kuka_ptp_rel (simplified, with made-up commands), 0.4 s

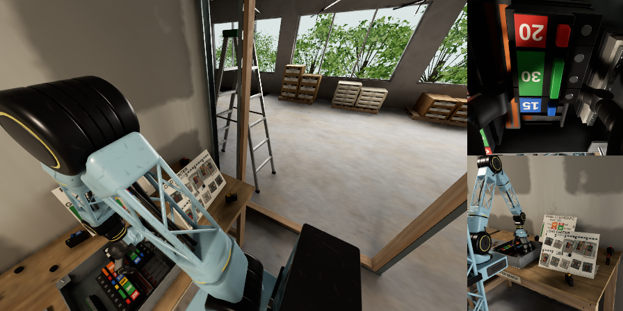R joints -17 24 -7 129 2 38 98, 489 81 84, -18 -6 -98, 3 -100 6, 69, tips 0 -46 175, 30 97 176, 0 46 177, -30 95 176. Torso joints 526. Base. Camera -15 128 836, 44 -70 -56, -84 -53 0

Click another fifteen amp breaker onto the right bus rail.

PTP_REL {A1 -0.30, A2 -1.89, A3 -0.28, A4 0.01, A5 -0.25, A6 1.80, A7 0.21}
GRIP(53.9)
